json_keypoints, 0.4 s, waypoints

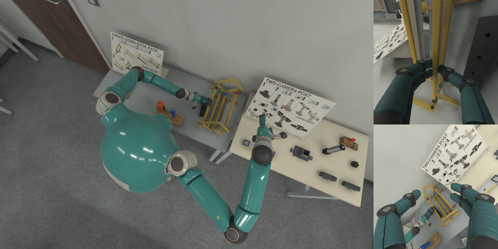R 417 -423 494, 81 14 -57, -30 -74 -60, 59, tips 0 -39 145, 12 37 146, -12 37 147. L 535 -83 83, 47 -76 -44, -12 45 -89, 3, tips 0 11 144, 12 -8 146, -12 -10 146. Base. Camera -37 -311 1295, 27 20 -94, 62 -79 1
{"right": {"points": [320.0, -439.6, 562.4, 428.7, -393.8, 517.2, 405.0, -452.8, 469.9], "thumb": [0.0, -39.0, 145.1], "index": [11.5, 37.2, 146.1], "middle": [-11.5, 37.5, 146.7]}, "left": {"points": [477.7, 7.8, 135.8, 533.3, -78.3, 72.3, 536.0, -88.6, 92.8], "thumb": [0.0, 11.3, 144.2], "index": [11.5, -8.2, 145.8], "middle": [-11.5, -9.6, 146.3]}, "base": [0.0, 0.0, 0.000]}

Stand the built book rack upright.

{"right": {"points": [319.9, -439.6, 562.4, 428.7, -393.6, 517.4, 404.9, -453.0, 469.8], "thumb": [0.0, -38.5, 145.1], "index": [11.5, 37.6, 146.1], "middle": [-11.5, 37.3, 146.6]}, "left": {"points": [477.6, 8.0, 135.6, 532.6, -76.0, 67.9, 536.4, -90.7, 97.2], "thumb": [0.0, 17.0, 144.4], "index": [11.5, -14.4, 145.9], "middle": [-11.5, -15.9, 146.3]}, "base": [0.1, -0.2, 0.000]}
